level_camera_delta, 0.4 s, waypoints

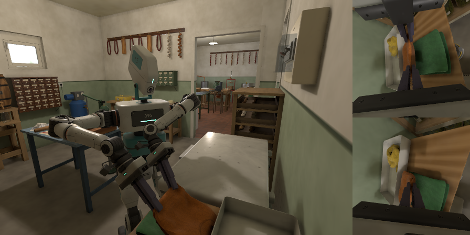R -67 428 483, 62 71 -34, -64 70 31, 7. L -16 423 587, 41 65 -64, -64 71 31, 7. Base. Camera 1388, 0 24 97, 100 1 0

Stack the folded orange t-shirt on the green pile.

R459510516500500500498 L459510516500500500499 B500500500
